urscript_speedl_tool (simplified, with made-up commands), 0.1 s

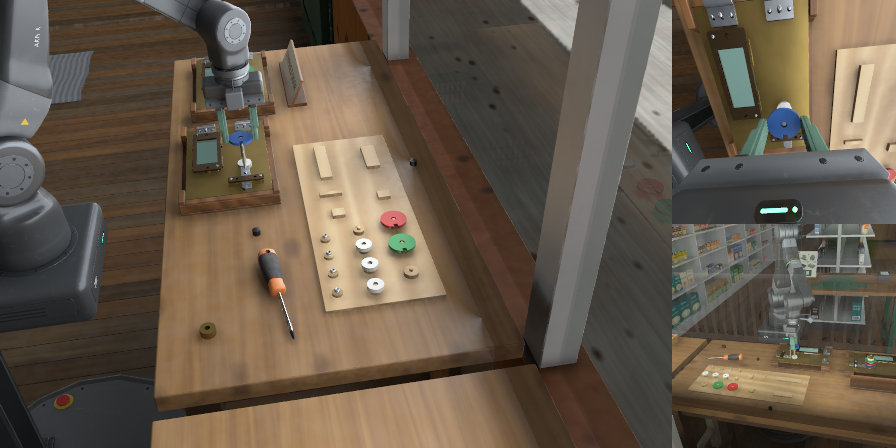R -221 718 1230, 0 100 0, 99 0 15, 46. Base. Camera 815, -3 61 79, 100 4 0

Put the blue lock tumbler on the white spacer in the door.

speedl(in_tool([0.007, 0.000, 0.027, 0.00, 0.00, 0.00]), a=5)
rq_move(159)
set_base([0.000, 0.000, 0.00])
